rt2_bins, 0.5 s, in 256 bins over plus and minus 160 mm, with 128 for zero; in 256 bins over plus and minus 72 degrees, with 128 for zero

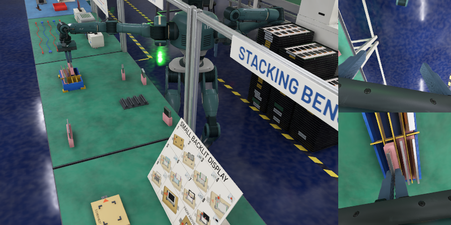R 69 -785 141, -1 0 -100, 36 -93 0, 5. L 395 132 312, 0 0 -100, 0 100 0, 110. Base. Camera 1918 -216 960, -83 3 -55, 3 100 0

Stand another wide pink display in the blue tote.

0 130 130 125 127 129 128 254 128 128 128 128 128 128 0 128 128 128
